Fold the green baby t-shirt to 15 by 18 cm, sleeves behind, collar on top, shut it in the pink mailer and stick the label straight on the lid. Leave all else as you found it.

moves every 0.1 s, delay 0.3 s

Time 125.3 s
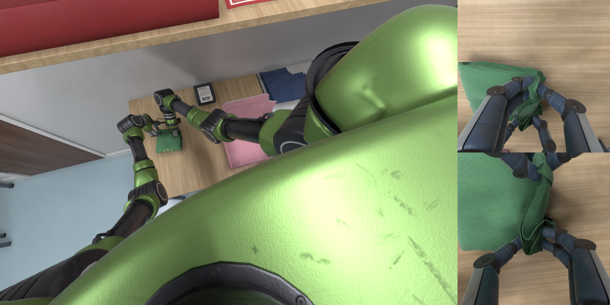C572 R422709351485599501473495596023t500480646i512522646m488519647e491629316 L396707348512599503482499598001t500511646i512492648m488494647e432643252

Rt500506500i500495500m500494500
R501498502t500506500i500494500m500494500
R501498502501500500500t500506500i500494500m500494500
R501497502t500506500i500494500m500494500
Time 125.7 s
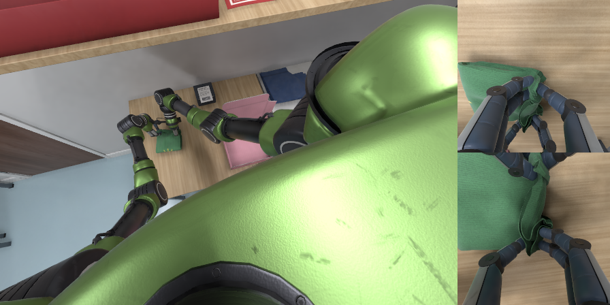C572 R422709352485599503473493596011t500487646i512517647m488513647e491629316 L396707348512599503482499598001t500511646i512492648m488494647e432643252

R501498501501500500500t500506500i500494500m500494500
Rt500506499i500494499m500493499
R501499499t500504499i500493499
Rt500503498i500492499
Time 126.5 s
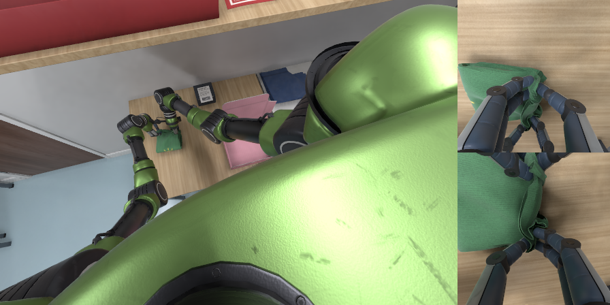C572 R422709353484599504473492596000t500492647i512508648m488505648e492629316 L396707348512599503482499598001t500511646i512492648m488494647e432643252

Rt500529482i500478488m500477487
hold
Rt500527483
Rm500478488
R501498499
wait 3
R502497499502500501500 L501496499
R502493497503500501500 L501493497
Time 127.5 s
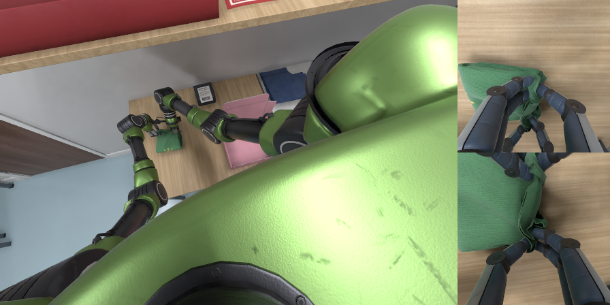C572 R422708353484599504473492596000t500494646i512506647m488505647e492629316 L396707348512599503482499598001t500511646i512492648m488494647e432643252

R502489495505500501500 L502489495
R502485494507500502500 L502486493
R504483491509500502500 L503482491
R504480489510500503500 L503480489
R505479487511500503500 L504479487
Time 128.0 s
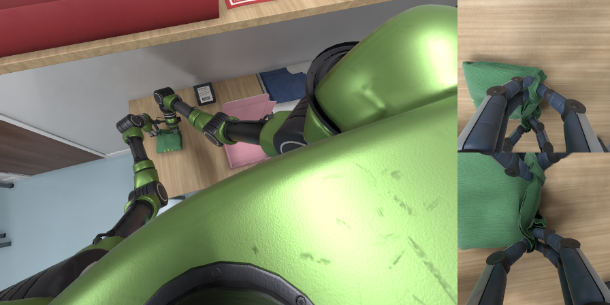C572 R422707353483598507474488596000t500494646i512506647m488505647e494632314 L396706348512599503482499598001t500511646i512492648m488494647e432644251

R505479485511500503500 L504479485
R505480483510500503500 L504480483
R506480482510500502500 L505480481
R506480480509500502500 L506480479
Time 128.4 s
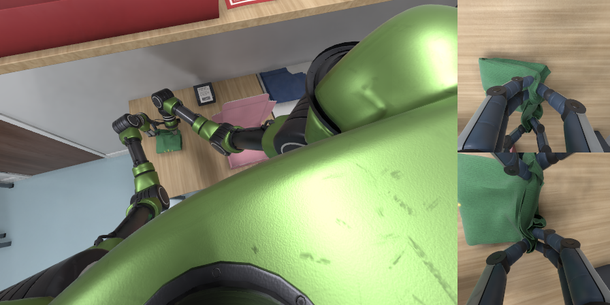C572 R423700350480596519474476594000t500494646i512506647m488505647e500639306 L397699344512599503482499598001t500511646i512492648m488494647e434646248

R506480479509500502500 L507480478
R507482477509500503500 L507481476
R507484476509500503500 L507483476
R507487476509500502500 L507486475
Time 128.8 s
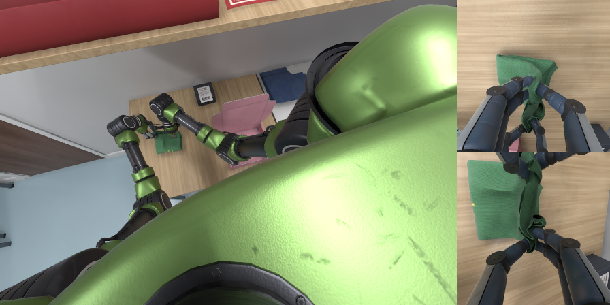C572 R425693344477592530475464590000t500494646i512506647m488505647e507644298 L399692338512599503482499598001t500511646i512492648m488494647e436648243

R506490476508500502500 L507489475
R507492476506500501500 L507492474
R507494476504500501500 L507494473
R507495475503500501500 L508495474
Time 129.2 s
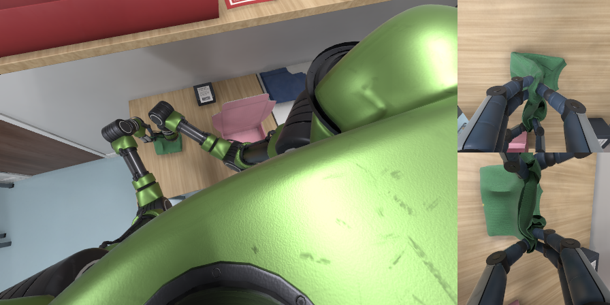C572 R427687336474588540476454585000t500494646i512506647m488505647e513648291 L401686330512599503482499598001t500511646i512492648m488494647e438650237

R508496474 L508495473
R507497475502500501500 L508497474
R508498475 L508498474
R507501476500500500500 L507501475502500500500
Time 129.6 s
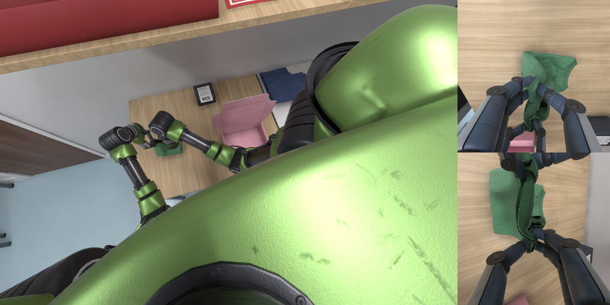C572 R429685329473585545477448583000t500494646i512506647m488505647e518650287 L403684322512599503482499598001t500511646i512492648m488494647e442652230

R507505477497500499500 L507505475503500501500
R506510477495500499500 L507510476504500501500
R506513478495500499500 L507513477504500501500
R506515480495500499500 L506515480504500501500
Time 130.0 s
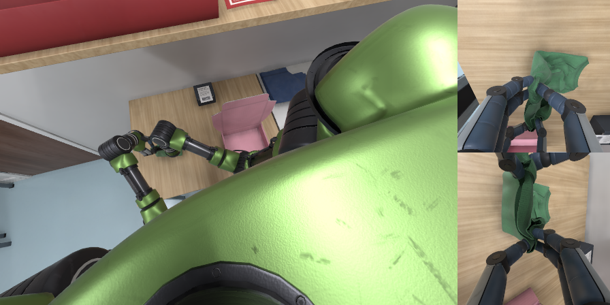C572 R431684321472584547478446581000t500494646i512506647m488505647e522652283 L406683313512599503482499598001t500511646i512492648m488494647e446653222

R506514483496500499500 L505515483503500501500
R504512487497500499500 L504512487502500501500
R503509491498500499500 L503509491502500501500
R502506495 L502505495
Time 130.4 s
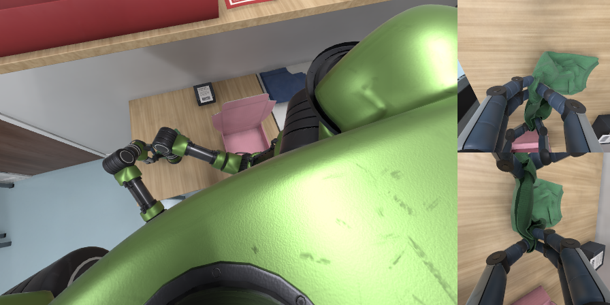C572 R433688313474586543477451584000t500494646i512506647m488505647e525652282 L408687305511599508482494598001t500511646i512492647m488494647e452654212

R502502497499500500500
hold
hold
hold
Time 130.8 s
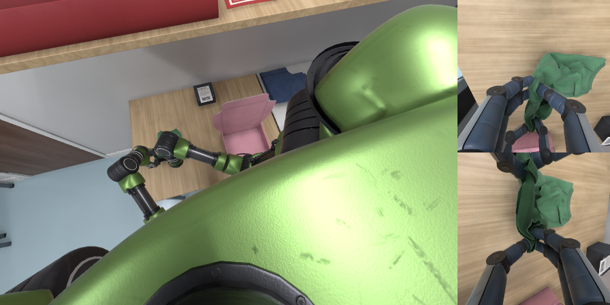C572 R434692308475588540476454586000t500494646i512506647m488505647e526652281 L409691301509599511482490598001t500511646i512493647m488494647e456653208

hold
R500499502 L501498501499500500500
R499497503 L500497503498500499500
R499496506 L499496506497500499500
R498495508501500500500 L497495509496500499500
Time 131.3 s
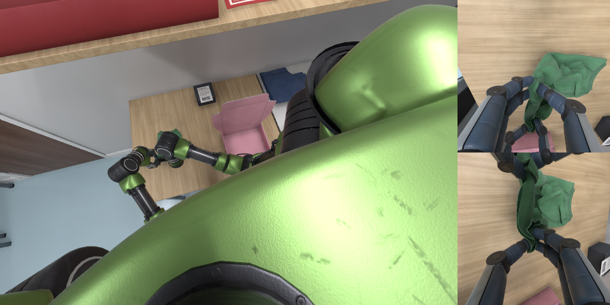C572 R435692308475588539476455586000t500494646i512506647m488505647e527652281 L409691300509599511482490598001t500511646i512493647m488494647e456653207

R497495511 L496494513495500499500
R497495513 L496495515494500498500
R496496515501500501500 L496496517493500498500
R496497516 L495497518493500498500
